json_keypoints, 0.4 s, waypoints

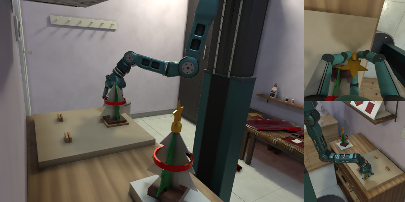R 367 -251 63, 0 -1 -100, -89 45 -1, 17, tips 0 -17 151, 14 8 151, -15 8 151. Base. Camera 760 683 402, -52 -80 -29, -85 53 7
{"arm": {"points": [366.6, -249.7, 182.8, 383.5, -258.9, 62.9, 350.7, -242.2, 62.6], "thumb": [0.0, -16.8, 151.4], "index": [14.2, 8.2, 151.4], "middle": [-14.7, 8.5, 151.2]}, "base": [0.0, 0.0, 0.000]}

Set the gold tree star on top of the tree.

{"arm": {"points": [359.4, -242.8, 202.7, 366.7, -245.1, 82.4, 345.6, -238.4, 83.1], "thumb": [0.0, -2.9, 144.6], "index": [-4.2, -1.9, 140.5], "middle": [4.0, -1.8, 140.3]}}
